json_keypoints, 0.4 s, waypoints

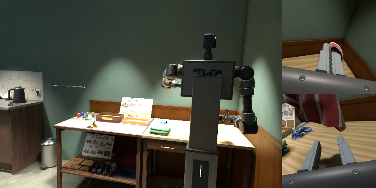R 490 -122 1012, 82 56 -11, 56 -83 0, 33. L 594 2 1313, 92 -35 -19, -36 -93 -2, 2. Base. Camera -1503 40 1423, 95 29 -12, 29 -96 3
{"right": {"points": [391.0, -189.0, 1024.5, 474.8, -100.0, 1011.7, 504.7, -144.0, 1011.5]}, "left": {"points": [484.2, 44.2, 1336.2, 590.3, -8.0, 1313.0, 598.2, 12.6, 1313.4]}, "base": [0.0, 0.0, 0.000]}

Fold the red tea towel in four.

{"right": {"points": [385.3, -181.4, 1023.4, 472.1, -94.4, 1011.2, 502.4, -144.1, 1011.4]}, "left": {"points": [484.5, 36.2, 1336.6, 591.4, -13.9, 1312.2, 599.7, 8.0, 1314.6]}, "base": [-0.1, 0.0, 0.000]}
